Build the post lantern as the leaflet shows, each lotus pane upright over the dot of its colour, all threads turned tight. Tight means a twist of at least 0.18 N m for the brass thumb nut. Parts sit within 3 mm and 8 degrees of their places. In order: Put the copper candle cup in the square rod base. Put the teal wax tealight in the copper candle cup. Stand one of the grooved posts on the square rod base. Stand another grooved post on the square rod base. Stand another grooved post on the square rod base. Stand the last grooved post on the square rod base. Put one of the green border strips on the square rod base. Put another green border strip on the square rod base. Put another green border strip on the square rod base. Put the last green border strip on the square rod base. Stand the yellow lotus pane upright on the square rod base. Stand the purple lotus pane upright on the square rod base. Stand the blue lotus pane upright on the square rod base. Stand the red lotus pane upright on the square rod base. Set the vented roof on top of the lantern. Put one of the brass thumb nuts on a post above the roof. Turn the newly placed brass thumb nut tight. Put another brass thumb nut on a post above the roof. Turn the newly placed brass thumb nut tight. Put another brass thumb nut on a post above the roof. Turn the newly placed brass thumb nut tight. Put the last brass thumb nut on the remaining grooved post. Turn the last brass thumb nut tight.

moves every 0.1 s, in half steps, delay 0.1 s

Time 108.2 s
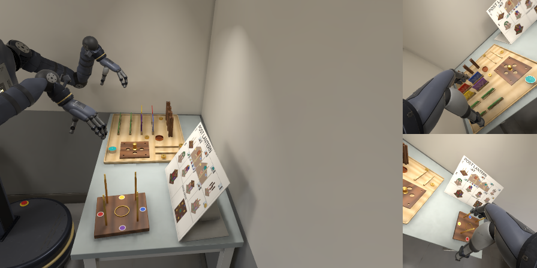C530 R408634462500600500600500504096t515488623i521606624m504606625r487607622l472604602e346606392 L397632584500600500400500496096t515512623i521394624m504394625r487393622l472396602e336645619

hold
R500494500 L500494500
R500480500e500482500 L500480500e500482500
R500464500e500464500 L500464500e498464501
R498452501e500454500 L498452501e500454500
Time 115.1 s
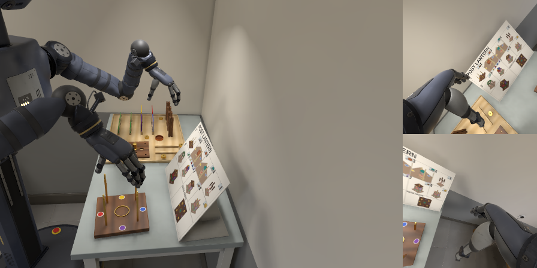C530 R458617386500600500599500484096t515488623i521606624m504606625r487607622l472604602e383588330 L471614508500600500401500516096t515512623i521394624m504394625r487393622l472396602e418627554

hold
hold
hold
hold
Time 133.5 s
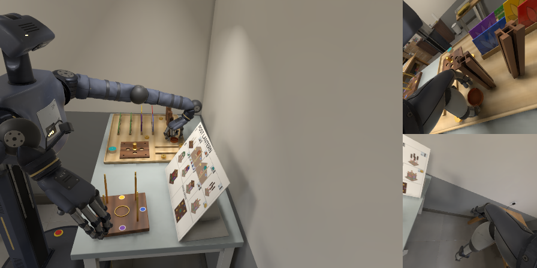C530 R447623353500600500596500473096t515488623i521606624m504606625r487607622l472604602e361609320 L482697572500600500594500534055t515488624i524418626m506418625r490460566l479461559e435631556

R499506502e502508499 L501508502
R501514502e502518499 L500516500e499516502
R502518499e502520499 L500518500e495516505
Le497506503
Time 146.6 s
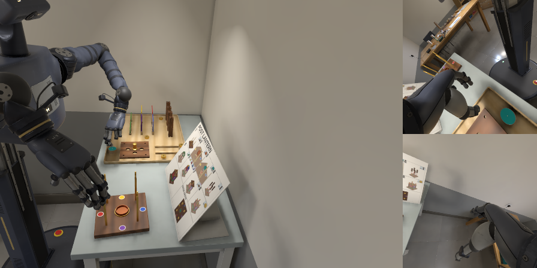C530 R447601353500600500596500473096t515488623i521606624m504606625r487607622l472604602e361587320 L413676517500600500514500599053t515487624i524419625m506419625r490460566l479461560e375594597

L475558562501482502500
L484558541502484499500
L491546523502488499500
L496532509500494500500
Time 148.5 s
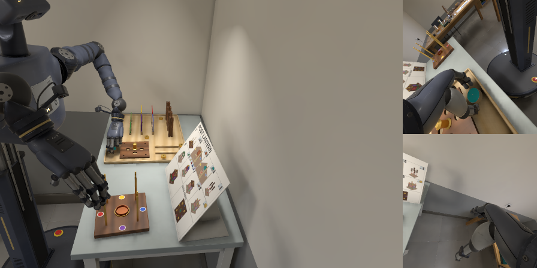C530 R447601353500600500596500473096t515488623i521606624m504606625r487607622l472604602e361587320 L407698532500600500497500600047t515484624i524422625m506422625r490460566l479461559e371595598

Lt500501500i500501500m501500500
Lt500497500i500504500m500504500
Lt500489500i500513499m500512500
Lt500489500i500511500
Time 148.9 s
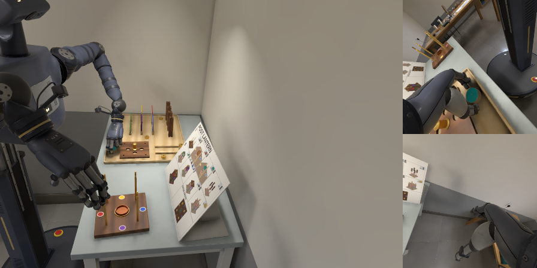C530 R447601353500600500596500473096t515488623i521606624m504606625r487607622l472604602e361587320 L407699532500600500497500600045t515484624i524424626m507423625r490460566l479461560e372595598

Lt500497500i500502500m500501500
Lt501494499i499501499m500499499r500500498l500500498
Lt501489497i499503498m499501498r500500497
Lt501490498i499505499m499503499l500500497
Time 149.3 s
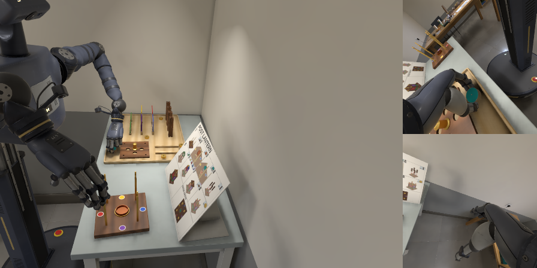C530 R447601353500600500596500473096t515488623i521606624m504606625r487607622l472604602e361587320 L407699532500600500497500600034t515478625i524429626m507429625r490460565l479461559e372595598

Lt501490498i499508499m500506499r500500497
Lr500500497l501500498
Ll501499498
Lr500500497l500499498
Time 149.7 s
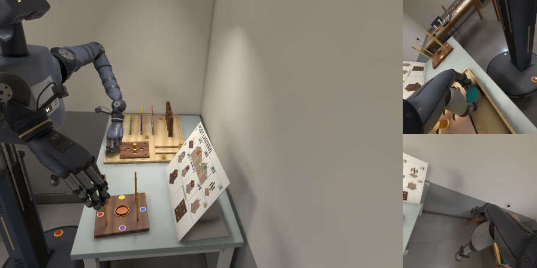C530 R447601353500600500596500473096t515488623i521606624m504606625r487607622l472604602e361587320 L407699532500600500497500600032t515477624i524429626m506430625r490460562l479461556e372595598

hold
Lt500489498m500504499r499500497l500500498
hold
Lr500499498l500499498
hold
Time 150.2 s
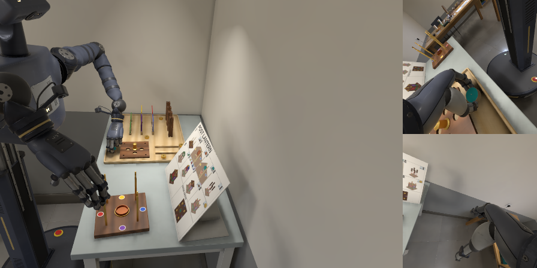C530 R447601353500600500596500473096t515488623i521606624m504606625r487607622l472604602e361587320 L407699532500600500497500600032t515477624i524430626m506430625r490460558l479460553e372595598

hold
L500478500t501489498r499499499l500499499
L501452496500504500500
L506430482500510500500
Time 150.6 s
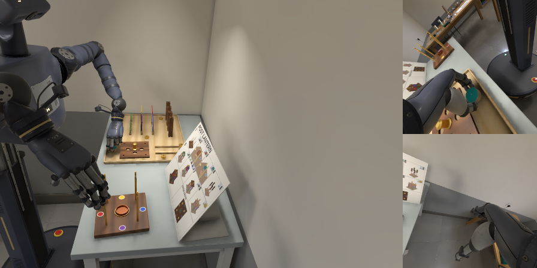C530 R447601353500600500596500473096t515488623i521606624m504606625r487607622l472604602e361587320 L407696532500600500497500600032t515477624i524430626m506430625r490459556l478458552e370594598

L512418466500516500500r500498499
L521424445500520500500
L529438427501522502500
L534452415501524502500
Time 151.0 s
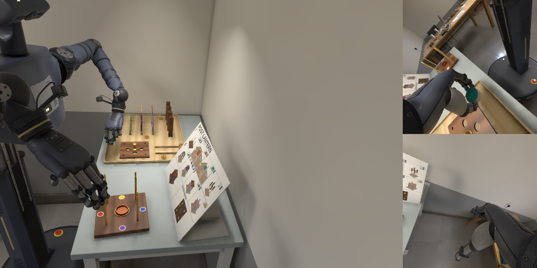C530 R446601353500600500596500473096t515488623i521606624m504606625r487607622l472604602e361587320 L410679523500600500510500600032t515477624i524430626m506430625r490457556l478458551e369592598

L535462410500524500500e607528481
L534468407500524500500e620524469
L536470406500524500500
L533474405498526501500
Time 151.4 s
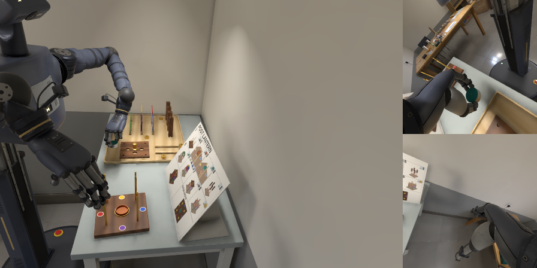C530 R447601353500600500596500473096t515488623i521606624m504606625r487607622l472604602e361587320 L418671504500600501528499596032t515477624i524430626m506430625r490457555l478458551e391598594

L536474406498526501500
L536474406500526500500
L536472406499526498500
L536470406498526499500e594500408
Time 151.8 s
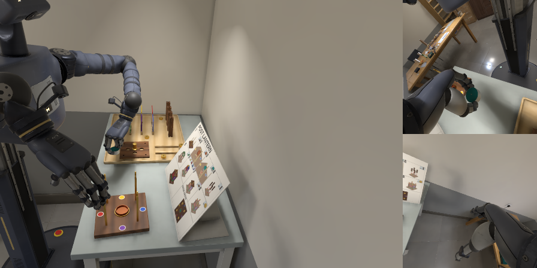C530 R447601353500600500596500473096t515488623i521606624m504606625r487607622l472604602e361587320 L426666483499600501546500589032t515477624i524430626m506430625r490457555l478458551e416603580

L534470407498526501500e585494404
L534468407500524500500
L534468409499524498500
L534468409499524498500
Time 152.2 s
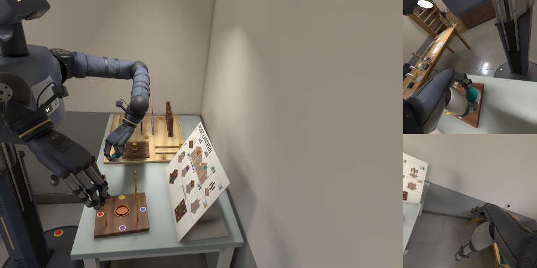C530 R447601353500600500596500473096t515488623i521606624m504606625r487607622l472604602e361586320 L432660465499600500561500580032t515477624i524430626m506430625r490457555l478458551e435602559

L534470409500524500500
L534472407500522500500t502489498e537488389
L534478409498520499500e528488392
L529494420498518499500e517498405
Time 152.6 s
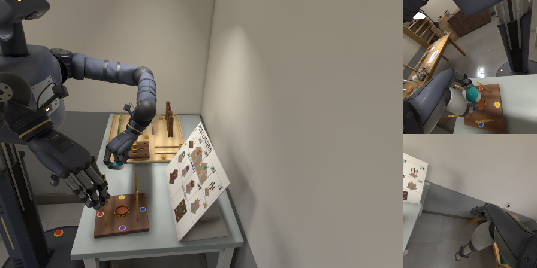C530 R447601353500600500596500473096t515488623i521606624m504606625r487607622l472604602e361586320 L440653445499600501574500567032t515477624i524430626m506430625r490457555l478458551e445601535

L523510438500514500500
L513520464499510498500
L507522486
L501514498499502498500
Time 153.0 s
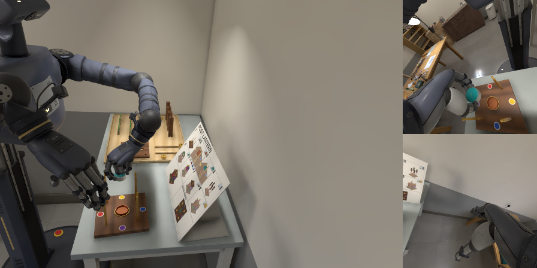C530 R447601353500600500596500473096t515488623i521606624m504606625r487607622l472604602e361587320 L445655431500600500581500558032t515477624i524430626m506430625r490457555l478458551e447602518

hold
hold
hold
L501520502
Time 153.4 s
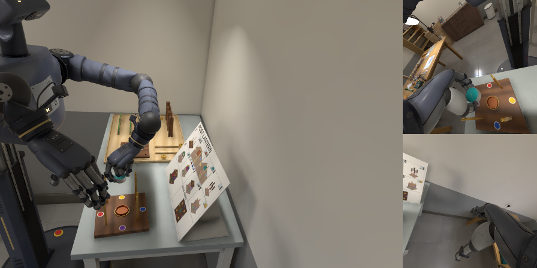C530 R447601353500600500596500473096t515488623i521606624m504606625r487607622l472604602e361587320 L445656430500600500582500558032t515477624i524430626m506430625r490457555l478458551e447603517

L501542502501500502500
L501564502
L500576500e492536492
L500584500e490538492
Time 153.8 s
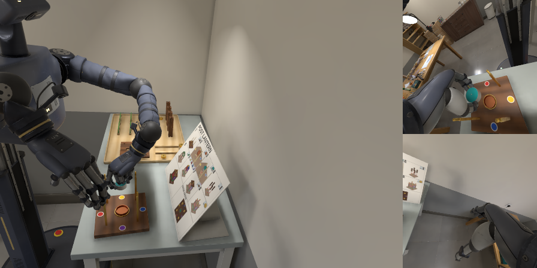C530 R447601353500600500596500473096t515488623i521606624m504606625r487607622l472604602e361587320 L445664431499600500582500558032t515477624i524430626m506430625r490457555l478458551e446608516

L498584501e487542491
L498578501e487540489
L500566500e487534491
L501550502e490526492
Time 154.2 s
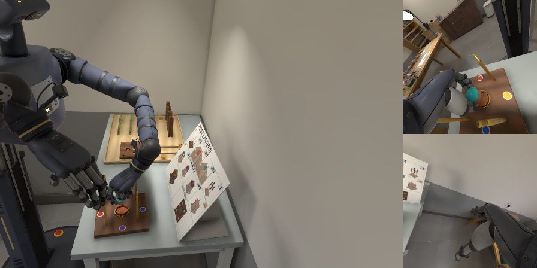C530 R447601353500600500596500473096t515488623i521606624m504606625r487607622l472604602e361587320 L445684431499600500582500558032t515477624i524430626m506430625r490457555l478458551e444617514

L501532502e493516496
L500516500
hold
hold
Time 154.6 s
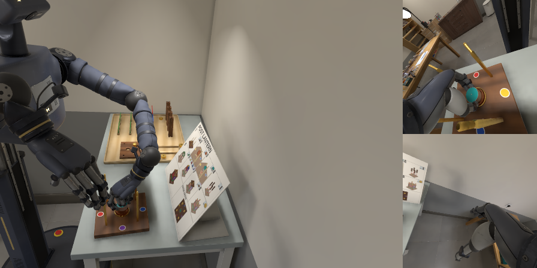C530 R447601353500600500596500473096t515488623i521606624m504606625r487607622l472604602e361586320 L445690431499600500582500558032t515477624i524430626m506430625r490457555l478458551e442621512

hold
L499506498
L499512496
L498514499501500502500
L498514501
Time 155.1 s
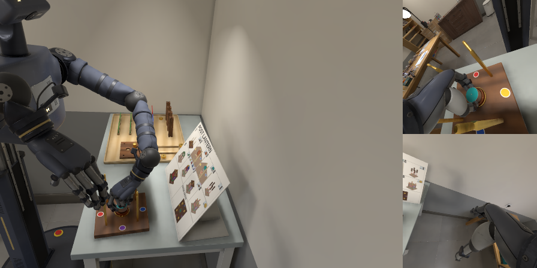C530 R447601353500600500596500473096t515488623i521606624m504606625r487607622l472604602e361586320 L445691430499600500582500558032t515477624i524430626m506430625r490457555l478458551e442621512

L500514500
L500512500t500492499i500505499m500503499
Lt500497500i500502500m500501500
Lt500501500i500499500m500499501
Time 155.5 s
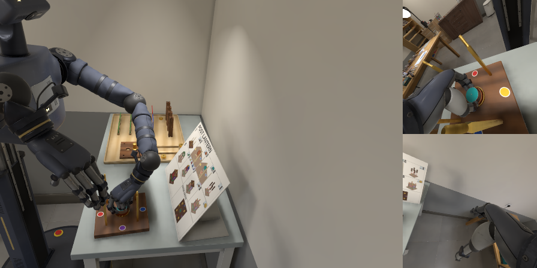C530 R447601353500600500596500473096t515488623i521606624m504606625r487607622l472604602e361586320 L445694430498600501582501558032t515477624i524430626m507430625r490457555l478458551e441623511

Lt500502500i500497500m500497501
Lt500503500i500496500m500495501
Lt500503500i500495500m500494501
Lt500507500i500493500m500489501r500502504l501502503
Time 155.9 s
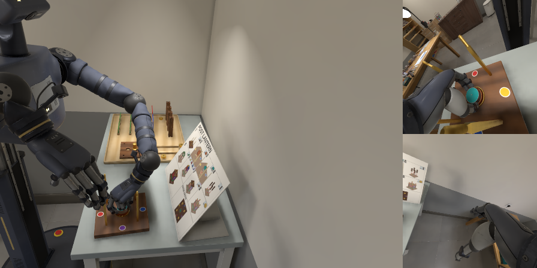C530 R447601353500600500596500473096t515488623i521606624m504606625r487607622l472604602e361586320 L445694430498600500582501558037t515480625i524427626m506430625r490457555l478458551e441623511

Lt500505500m500488501l500501503
Lr500502507l500501504
Lm500499500r500500504l500501502
Lm500502500r500500503l501502504
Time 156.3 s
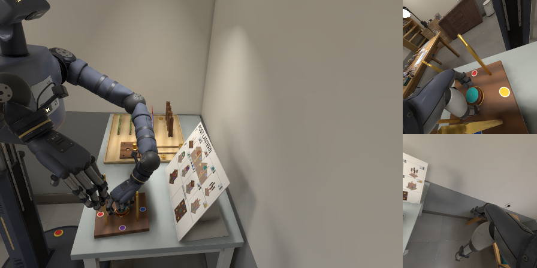C530 R447601353500600500596500473096t515488623i521606624m504606625r487607622l472604602e361587320 L445695430498600500582501558051t515486625i524421626m506419625r490459559l478459554e441623511

Lr500500502
Lr500500502
Lr500500502l500500502
Lr500500502
L500496500
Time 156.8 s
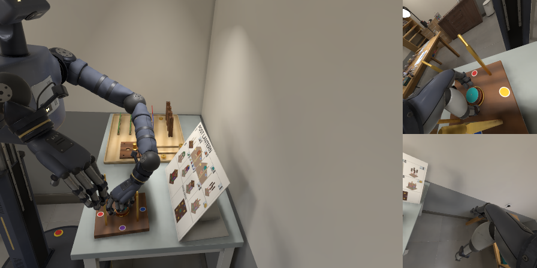C530 R447601353500600500596500473096t515488623i521606624m504606625r487607622l472604602e361586320 L445695430499600501582501558051t515486625i524420626m506420625r490459565l479461559e441623511

L501476502r500501501
L501454502
L500432500e516460514
L500418500e518452514
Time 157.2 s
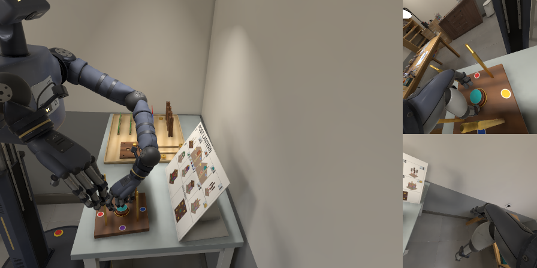C530 R447601353500600500596500473096t515488623i521606624m504606625r487607622l472604602e361586320 L445688430499600501582501558051t515486625i524420626m506420625r490460566l478461559e442621512

L500412500e516452514
L500414500e515456509
L500420500
L500428500
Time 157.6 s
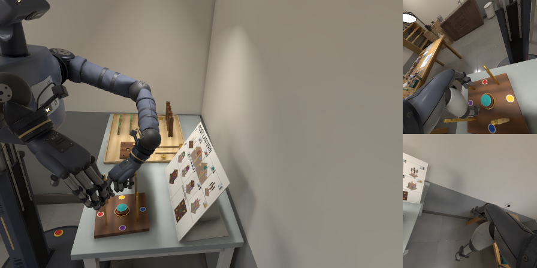C530 R447601353500600500596500473096t515488623i521606624m504606625r487607622l472604602e361587320 L445669430499600500582501558051t515486625i524420626m506420625r490460566l478461559e446611515

L500446500
L501464502
L501484502
L500496500
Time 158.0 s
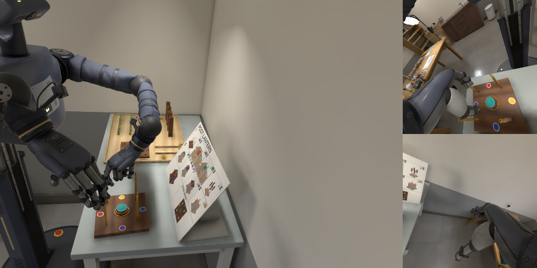C530 R447601353500600500596500473096t515488623i521606624m504606625r487607622l472604602e361587320 L445658430499600500582501558051t515486625i524420626m506420625r490460566l478461559e447605516

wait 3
Lt500502500i499496500m499505498
Lt500510501i497488501m499521488
Lt500519500i495483501m499533468
Lt500522498i494480498m500529460
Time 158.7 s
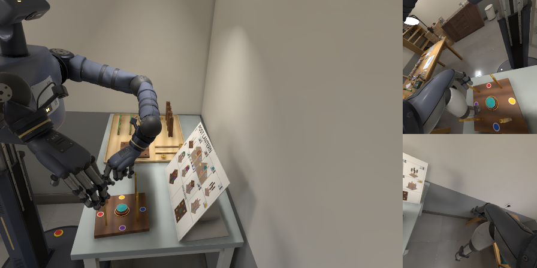C530 R447601353500600500596500473096t515488623i521606624m504606625r487607622l472604602e361587320 L445659430499600501582501558052t515489625i523416626m506428622r490460566l478461559e447605516

Lt500516498i494486497m501515466
Lt500509498m501502482
Lm501501491
Lm500500495
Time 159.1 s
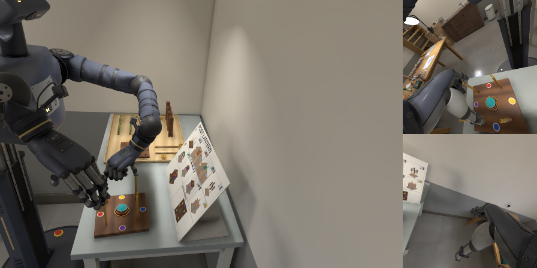C530 R447601353500600500596500473096t515488623i521606624m504606625r487607622l472604602e361587320 L445659430499600501582501558071t515511623i516395624m506456579r490460566l478461559e447605516

L501498504t500491501i499504501
L504490522500496500500t500483502i500511502
L508484546500492500500t500485501i500511501e500484549
L513486575500486500500t500488500i500513500
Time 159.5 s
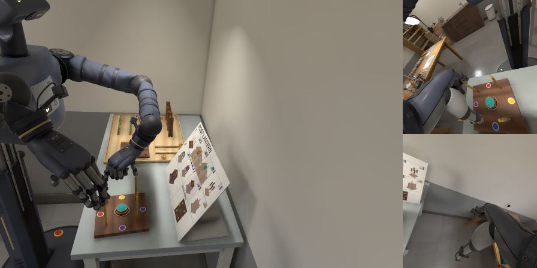C530 R447601353500600500596500473096t515488623i521606624m504606625r487607622l472604602e361587320 L446658432499600501581501559061t515504624i515399625m506456574r490460566l478461559e447605518

L519490596500482500500t500489500i500511500
L521494606500480500500t500487500i500512500
L522498608500480500500t500487500i500513500e469494605
L521500606500478500500i500512500e463488603
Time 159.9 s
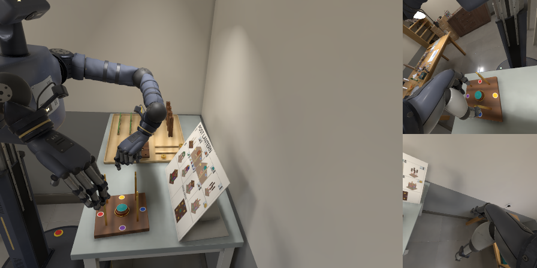C530 R447601353500600500596500473096t515488623i521606624m504606625r487607622l472604602e361586320 L449655451499600500573501568037t515488625i515415625m506456574r490460566l478461559e444603539

L521502606500478500500t500498500i500503500e457490596
L521502606502476501500i500502500e451494589
L522502608502476501500t500500499i500503500e445494584
L522504608500476500500t500495499i500508499m500500498r500500498l501500499e440496580
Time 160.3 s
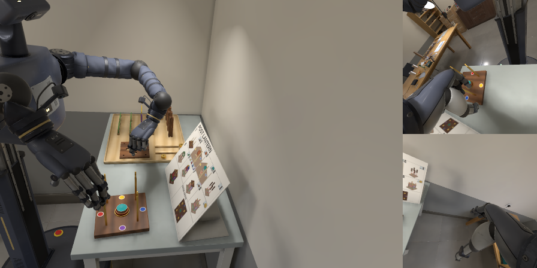C530 R447601353500600500596500473096t515488623i521606624m504606625r487607622l472604602e361587320 L453656471499600500562501578026t515481625i515424625m506456574r490460566l478461559e434601560

L521504606500476500500t500498500i500502500m501500500r500499500l501500500e440492571
L519504607500476500500t500494499i500505499m500500499r500500499l500500499
L521504606500474500500t500501500i500497500m500500501r500500501l500500501
L521504606502474499500
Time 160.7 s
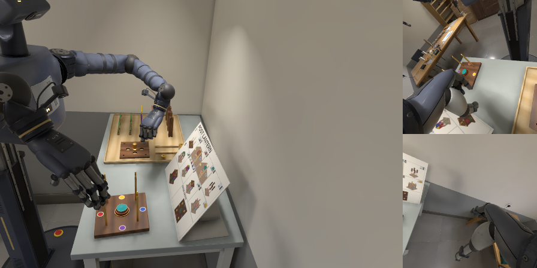C530 R447601353500600500596500473096t515488623i521606624m504606625r487607622l472604602e361587320 L458656498499600499544501590020t515478624i515429625m507457573r490459565l479461559e421599576

L521502606502476499500t500503501m500500501
L521502606500476500500e447488536
L521504606500474500500e450486531
L521504606502474499500
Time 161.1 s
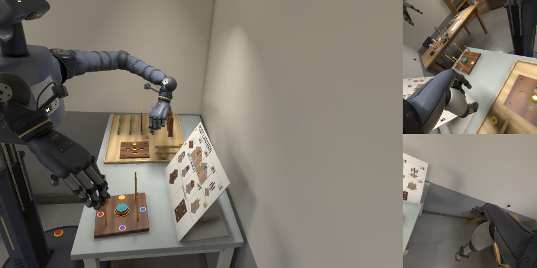C530 R447601353500600500596500473096t515488623i521606624m504606625r487607622l472604602e361587320 L463657521499600499526501596023t515479624i515427625m506457574r490460566l479461560e408598586

L521506606502476499500
L522506608500476500500
L522506608500476500500
L521506606502478499500
